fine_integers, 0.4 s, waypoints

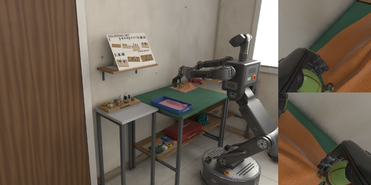R 667 -160 64, 0 -1 -100, 98 17 -1, 0, tips 15 37 125, 22 51 126, 4 51 127, -13 47 122, -28 49 110. L 669 30 36, -8 2 -100, -99 8 8, 30, tips 15 -25 124, 21 -69 125, 4 -70 125, -13 -70 122, -28 -72 109. Base. Camera -853 1781 711, 74 -59 -31, -62 -78 0
66738,-15963,6370,20155,24042,-195,0,1537,3724,12498,2205,5088,12571,402,5120,12673,-1261,4654,12180,-2809,4899,10968,66919,2952,3620,20995,-22695,-1079,2954,1550,-2491,12434,2063,-6855,12539,447,-7035,12525,-1251,-6950,12188,-2807,-7234,10949,0,0,0

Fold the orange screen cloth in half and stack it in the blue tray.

66750,-15931,6391,20157,24040,-204,0,1690,5788,11731,2016,3960,12104,459,4354,12307,-1261,4647,12180,-2788,4985,10963,66638,3002,2488,21371,-23124,-72,2975,1541,-2409,12480,2059,-6888,12588,446,-6975,12525,-1254,-6942,12191,-2800,-7191,10949,-6,1,3
